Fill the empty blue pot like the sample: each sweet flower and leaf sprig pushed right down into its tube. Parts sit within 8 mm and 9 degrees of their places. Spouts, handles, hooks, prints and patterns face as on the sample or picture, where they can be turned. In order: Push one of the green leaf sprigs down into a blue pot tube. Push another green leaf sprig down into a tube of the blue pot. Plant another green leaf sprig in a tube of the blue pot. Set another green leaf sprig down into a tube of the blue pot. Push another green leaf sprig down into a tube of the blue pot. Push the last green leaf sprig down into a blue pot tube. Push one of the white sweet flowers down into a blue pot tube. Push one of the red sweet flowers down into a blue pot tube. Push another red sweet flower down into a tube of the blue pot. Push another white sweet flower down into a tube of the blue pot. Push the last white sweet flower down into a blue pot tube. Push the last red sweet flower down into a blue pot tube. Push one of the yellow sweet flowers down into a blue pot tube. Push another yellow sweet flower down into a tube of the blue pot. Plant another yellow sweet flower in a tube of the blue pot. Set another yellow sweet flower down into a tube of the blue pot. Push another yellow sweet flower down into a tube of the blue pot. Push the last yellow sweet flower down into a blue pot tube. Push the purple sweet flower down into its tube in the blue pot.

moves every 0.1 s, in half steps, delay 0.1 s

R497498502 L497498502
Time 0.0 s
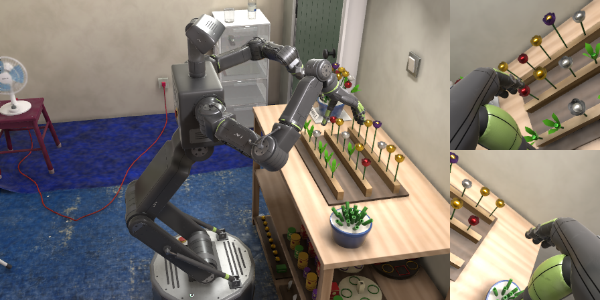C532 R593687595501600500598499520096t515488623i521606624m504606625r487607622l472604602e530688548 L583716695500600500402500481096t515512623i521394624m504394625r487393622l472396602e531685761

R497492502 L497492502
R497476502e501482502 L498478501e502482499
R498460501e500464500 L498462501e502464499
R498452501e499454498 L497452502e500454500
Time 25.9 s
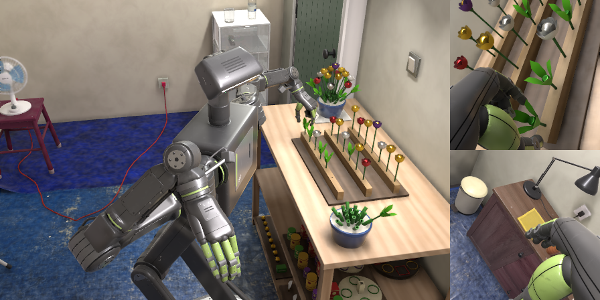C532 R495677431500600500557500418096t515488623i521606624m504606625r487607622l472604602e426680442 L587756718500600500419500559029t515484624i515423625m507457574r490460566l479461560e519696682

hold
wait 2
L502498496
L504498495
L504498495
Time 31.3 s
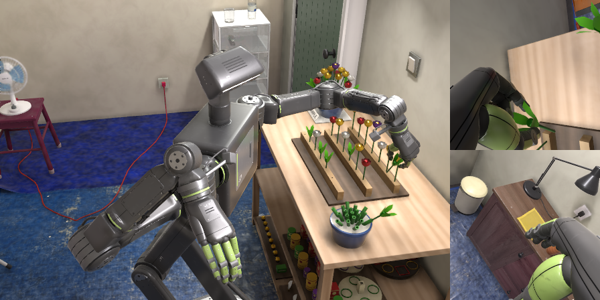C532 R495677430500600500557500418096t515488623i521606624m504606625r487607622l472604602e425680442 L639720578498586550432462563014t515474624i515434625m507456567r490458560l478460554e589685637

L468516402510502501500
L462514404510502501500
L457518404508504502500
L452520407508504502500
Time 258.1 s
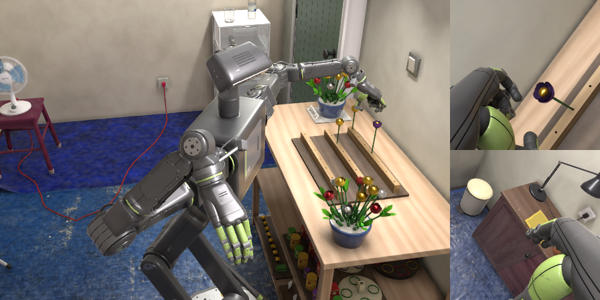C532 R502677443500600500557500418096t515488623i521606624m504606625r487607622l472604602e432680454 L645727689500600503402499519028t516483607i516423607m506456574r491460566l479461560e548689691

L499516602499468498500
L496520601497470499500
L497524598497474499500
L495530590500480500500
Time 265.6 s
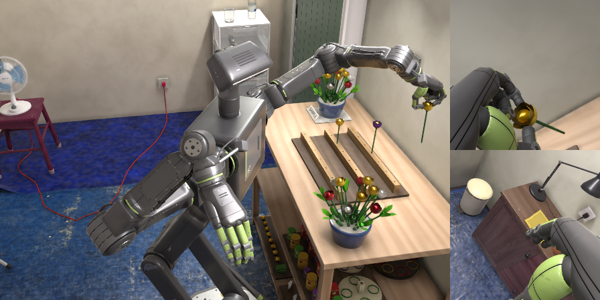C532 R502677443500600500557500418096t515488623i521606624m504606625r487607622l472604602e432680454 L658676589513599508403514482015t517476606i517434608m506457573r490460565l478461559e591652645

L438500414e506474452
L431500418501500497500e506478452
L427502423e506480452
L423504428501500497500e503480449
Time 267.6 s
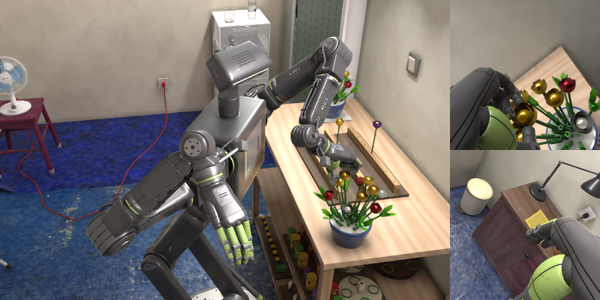C532 R502677443500600500557500418096t515488623i521606624m504606625r487607622l472604602e432680454 L590715551520597513404522481015t517476606i517434608m506457573r490460565l478461559e582631599

L506526506
hold
hold
hold
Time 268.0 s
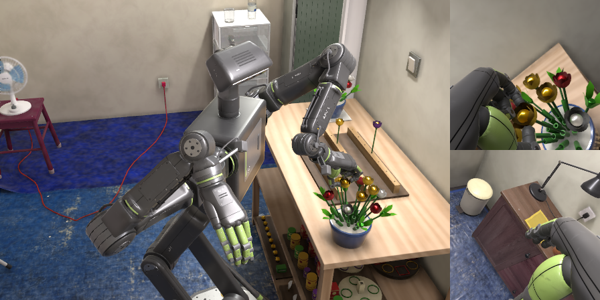C532 R502677442500600500557500418096t515488623i521606624m504606625r487607622l472604602e432680454 L591720551520597513404522481015t517476606i517434608m506457573r490460565l478461559e584636597

hold
hold
L500500504
L500500507
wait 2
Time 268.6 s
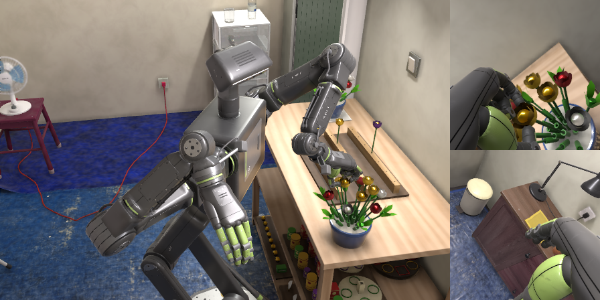C532 R502677442500600500557500418096t515488623i521606624m504606625r487607622l472604602e432680454 L591720552520597513404522481015t517476606i517434608m506457573r490460565l478461559e585636597

hold
L500500504502500496500
L499502506503500493500
L499504506
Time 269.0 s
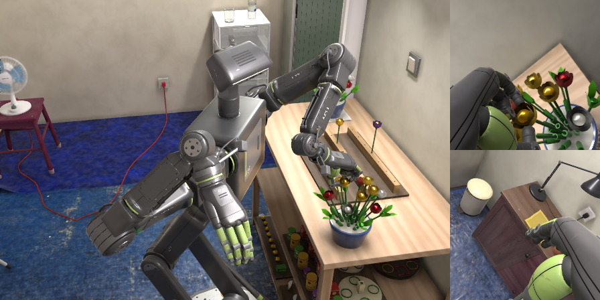C532 R502677443500600500557500418096t515488623i521606624m504606625r487607622l472604602e432680454 L591721552522597514405524481015t517476606i517434608m506457573r490460565l478461559e584636597

L500504504502500499500
L502504503
L502506503
L502508503
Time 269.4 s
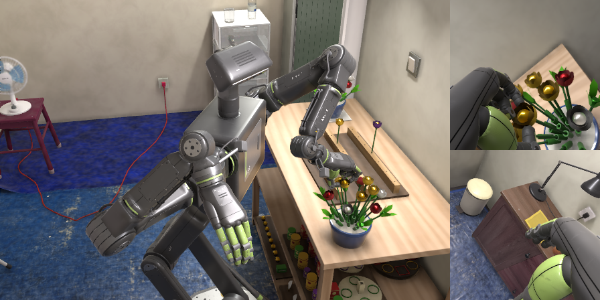C532 R502677442500600500557500418096t515488623i521606624m504606625r487607622l472604602e432680454 L591722553523596515405525481015t517476606i517434608m506457573r490460565l478461559e584636595

L500510504
hold
hold
L501498502
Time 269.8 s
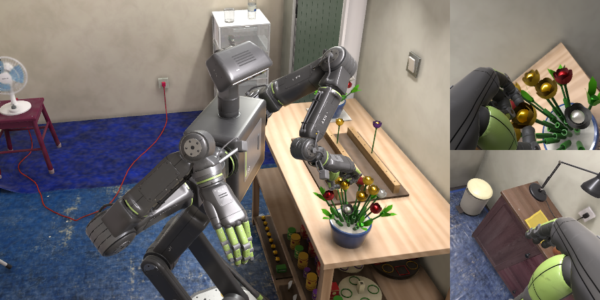C532 R502677442500600500557500418096t515488623i521606624m504606625r487607622l472604602e432680454 L591723553523596515405525482015t517476606i517434608m506457573r490460565l478461559e585637594

hold
L501500502t500499500
L502504503t500498500i500502499m500500498r500499498l501500498
L502510503m500500497
L503518505t500498499i500503499m500500497r500500497l500500497
L504522507m500500498r500500497
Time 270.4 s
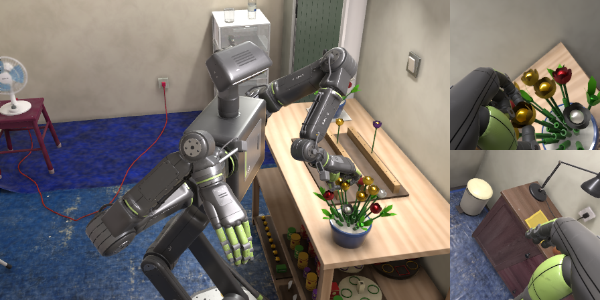C532 R502677442500600500557500418096t515488623i521606624m504606625r487607622l472604602e432680454 L592725553523596515405525481014t517474607i518435607m506456570r490459563l479461557e585638594

L504526507m500500499l500499498
L506528506e515528493
L506528506e521534496
L507526507r500499500e520532497
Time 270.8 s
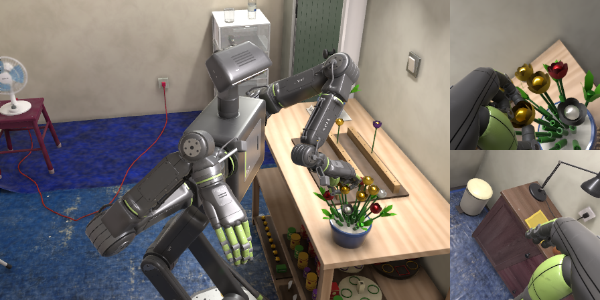C532 R501677442500600500557500418096t515488623i521606624m504606625r487607622l472604602e432680454 L593730554523596515405525481013t517474606i518436607m506456568r490459561l479460555e587642593

L506516506e510520496
L502508503e502510496
hold
hold
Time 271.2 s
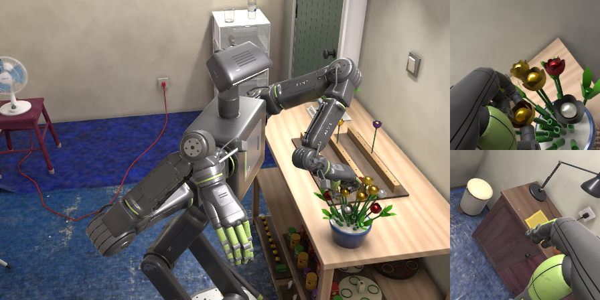C532 R502677443500600500557500418096t515488623i521606624m504606625r487607622l472604602e432680454 L593733554523596515405525481013t517474606i518436607m506456568r490459561l479460555e590646593

Lt500499500
L501498502i500501500
L501496502t500501500i500499500
Lt500504500i500497500
L499494503t499506501i499495499
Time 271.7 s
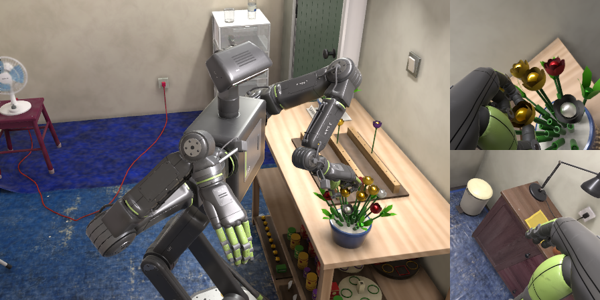C532 R502677442500600500557500418096t515488623i521606624m504606625r487607622l472604602e432680454 L593733554523596515405525482013t518474606i518435607m506456569r490459561l479460555e590646593

L498490501t498510501i499488500m500500502r500500502l500500502
L496470498t498506500i498490500r500501503l500501503
L501450494t499503499i499494500m500500504r500502503
L539450490500502500500i500499500m500500504r500501503l500501502
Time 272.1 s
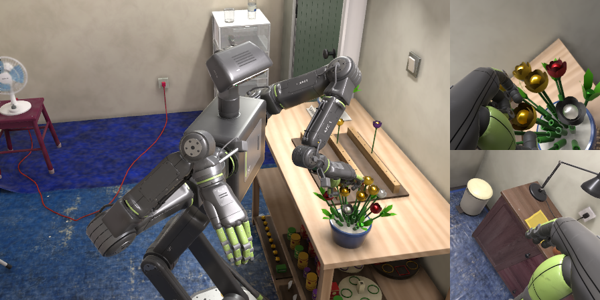C532 R502677442500600500557500418096t515488623i521606624m504606625r487607622l472604602e432680454 L593728553523596515405525481028t516483607i516423607m506456570r490459563l478460557e589642595

L580460486
L603472493499506503500l501500501e511496552
L610482503500508504500e513502555
L612488513499510503500l500500501e514510557
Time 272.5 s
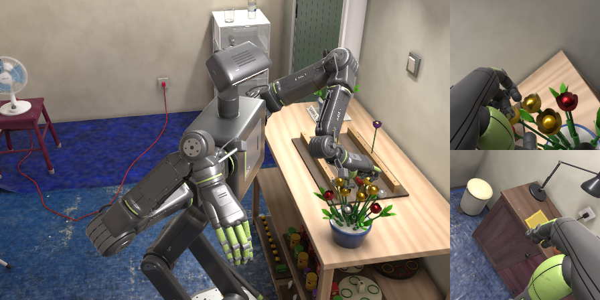C532 R502677442500600500557500418096t515488623i521606624m504606625r487607622l472604602e432680454 L607721551522597514404524484028t516483606i516423607m506456574r490460565l479461559e590641604

L608494523498510504500e513516555
L604494535498510504500
L602496543500512504500e516532568
L597498555500512504500e517542574
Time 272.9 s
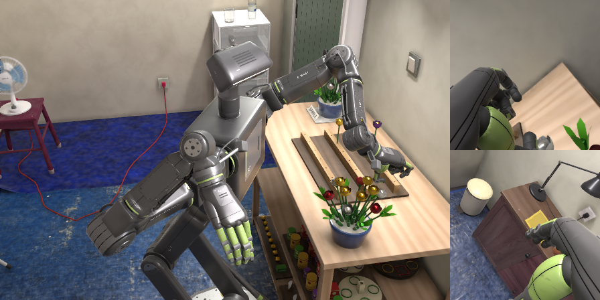C532 R502677442500600500557500418096t515488623i521606624m504606625r487607622l472604602e432680454 L631719555519597512403520490028t516483606i516423607m506456574r490460566l478461560e593644617

L592498565498510504500e510540574
L585498572498510504500e505544577
L575500580499510503500
L567500590499510503500
